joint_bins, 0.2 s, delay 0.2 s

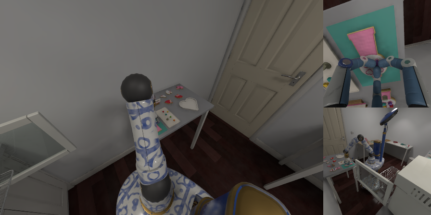R joints 39 27 -15 113 10 41 -82, 326 -327 19, 0 0 -100, 93 38 0, 7, tips 0 -12 133, 10 6 132, -10 5 133. Torso joints 497. Base. Head -58 43. Camera -16 80 678, 39 -63 -68, -85 -53 0

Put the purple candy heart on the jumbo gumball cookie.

128 128 128 128 128 128 128 12 128 126 129 131 129 129 124 129 131 128 128 128 128 128 128
